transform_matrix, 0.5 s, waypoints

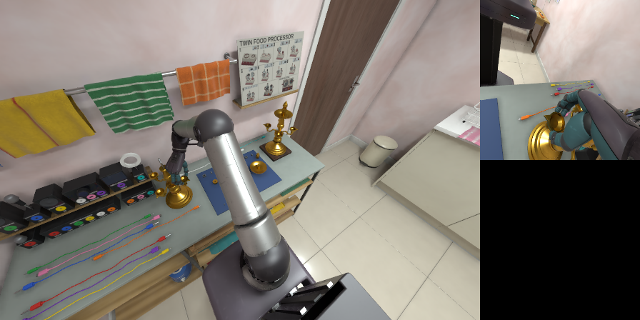R 543 112 1026, -3 1 -100, -66 75 2, 36, tips 15 20 125, 24 71 126, 7 71 125, -10 43 55, -22 42 50. Base. Camera 12 113 1655, 58 -35 -74, -52 -86 0
matrix: -0.750 -0.661 -0.030 0.543 -0.661 0.750 0.006 0.112 0.019 0.024 -1.000 1.026; gripper: 0.036; thumb: 0.015 0.020 0.125; index: 0.024 0.071 0.126; middle: 0.007 0.071 0.125; ring: -0.010 0.043 0.055; little: -0.022 0.042 0.050
base: 0.000 0.000 0.000

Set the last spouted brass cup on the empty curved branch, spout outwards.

matrix: -0.750 -0.661 -0.029 0.543 -0.661 0.750 0.006 0.113 0.017 0.024 -1.000 1.018; gripper: 0.021; thumb: 0.015 0.033 0.123; index: 0.023 0.065 0.124; middle: 0.006 0.065 0.123; ring: -0.011 0.042 0.056; little: -0.021 0.041 0.051
